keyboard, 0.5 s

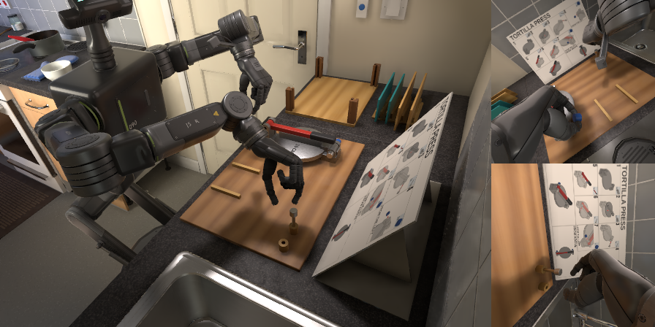R 37 533 522, -3 77 -63, 100 1 -4, 16, tips 15 25 124, 15 68 125, 6 44 74, -10 41 66, -21 39 60. L -33 481 839, -24 97 -10, -78 -13 62, 5, tips 15 -33 125, 16 -61 126, 6 -44 67, -10 -42 59, -22 -40 54. Base. Camera 657, -6 63 77, 100 9 0

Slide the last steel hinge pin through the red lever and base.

R> d12 f8 w3 k4 q1 x1 L> d67 f62 w88 k24 q13 j23 x5 thumb 0 1 0 index 0 0 -1 middle 0 0 -2 little 0 -1 -1
